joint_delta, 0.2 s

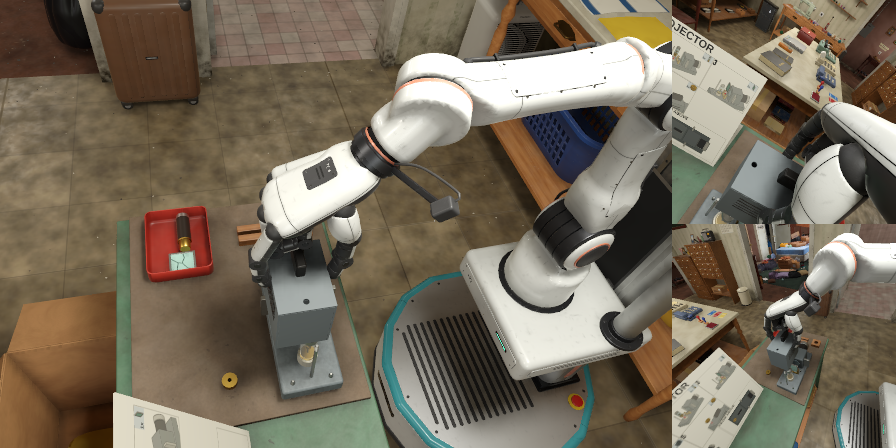R joints -6 -2 90 -18 61 -7, 640 84 284, 5 7 -100, 100 -3 4, 49, tips 21 18 177, 21 113 178, 9 64 89, -14 61 79, -31 59 72. Torso joints 320. Base. Camera 760 455 893, -25 -57 -78, -96 26 11

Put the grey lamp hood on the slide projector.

R483479519487513513485t501520498i502480497m500500500r500500500l501500500 B500500500
